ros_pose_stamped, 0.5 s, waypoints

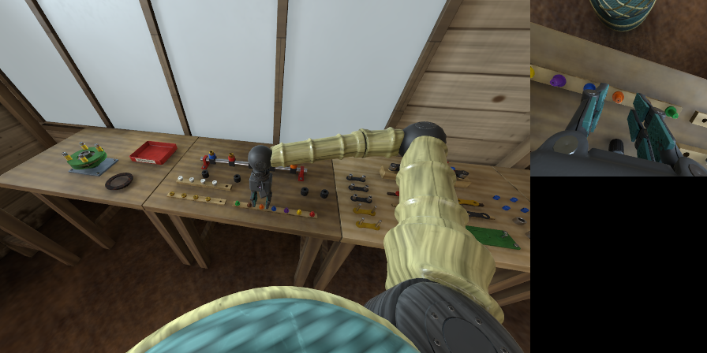R 597 -207 53, 1 0 -100, 54 84 1, 44. Head -22 43. Camera 127 -32 669, 67 -28 -69, -38 -93 0
pose: {position: {x: 0.5971, y: -0.2072, z: 0.0533}, orientation: {x: 0.280, y: 0.960, z: 0.003, w: 0.003}}
gripper: {position: 0.0439}
head: {pan: -0.389, tilt: 0.755}

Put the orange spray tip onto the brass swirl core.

pose: {position: {x: 0.5969, y: -0.2081, z: 0.0344}, orientation: {x: 0.280, y: 0.960, z: 0.003, w: 0.003}}
